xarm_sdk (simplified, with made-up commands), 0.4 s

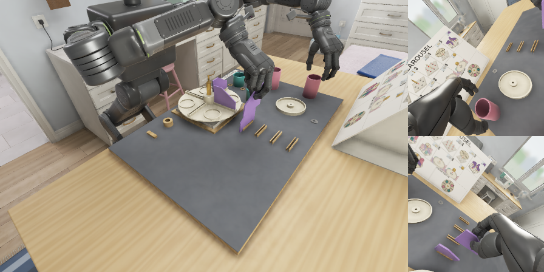R 597 -24 1036, 1 0 -100, 100 0 1, 0, tips 15 40 124, 24 54 125, 6 54 125, -10 41 57, -21 41 52. L 661 288 993, 0 0 -100, -86 50 0, 67, tips 15 -6 124, 23 -88 125, 6 -88 125, -10 -40 66, -21 -39 60. Base. Camera 839 -500 1341, -51 55 -66, 76 65 -5
right.set_servo_cartesian([596.7, -24.5, 1036.0, 179.3, 0.1, 89.9])
right.set_gripper_position(0)
right.move_thumb(15.0, 39.9, 123.9)
right.move_index(23.7, 54.3, 125.2)
right.move_middle(6.0, 53.9, 125.1)
right.move_ring(-9.7, 41.1, 57.4)
right.move_little(-21.5, 40.6, 52.4)
left.set_servo_cartesian([661.0, 288.2, 992.9, -179.9, -0.1, -120.2])
left.set_gripper_position(594)
left.move_thumb(14.6, -5.6, 124.2)
left.move_index(23.3, -87.7, 125.3)
left.move_middle(6.4, -87.8, 125.2)
left.move_ring(-10.2, -39.9, 65.7)
left.move_little(-21.0, -38.7, 59.6)
base.move(0.0, 0.0, 0.0)

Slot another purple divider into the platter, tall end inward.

right.set_servo_cartesian([480.4, -49.7, 1063.3, 179.9, 0.1, 89.9])
right.move_thumb(16.1, 52.7, 119.2)
right.move_index(22.1, 47.6, 122.4)
right.move_middle(5.5, 47.6, 122.0)
right.move_ring(-9.7, 41.6, 56.8)
right.move_little(-21.3, 41.1, 51.5)
left.set_servo_cartesian([661.1, 288.5, 992.9, -179.9, -0.1, -120.2])
left.move_thumb(14.7, -5.7, 124.3)
left.move_index(23.3, -87.8, 125.3)
left.move_middle(6.4, -87.8, 124.9)
left.move_ring(-10.3, -39.8, 65.7)
left.move_little(-20.8, -38.7, 59.1)
base.move(0.1, 0.1, 0.0)
